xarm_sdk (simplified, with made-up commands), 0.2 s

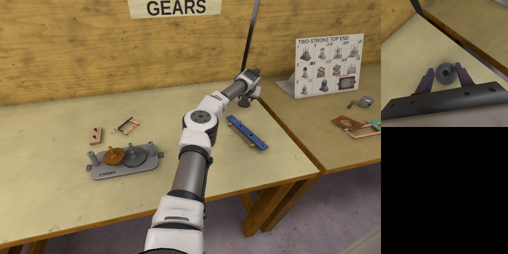R 846 -589 42, 45 -44 -77, -70 -72 0, 52. Base. Camera 246 -32 555, 67 -28 -68, -39 -92 0
arm.set_servo_cartesian([846.2, -589.1, 41.9, -180.0, -39.3, -44.3])
arm.set_gripper_position(404)
base.move(0.0, 0.0, 0.0)

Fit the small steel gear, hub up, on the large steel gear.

arm.set_servo_cartesian([846.2, -587.7, 28.6, -180.0, -39.4, -44.3])
arm.set_gripper_position(95)
base.move(-0.2, 0.2, 0.0)
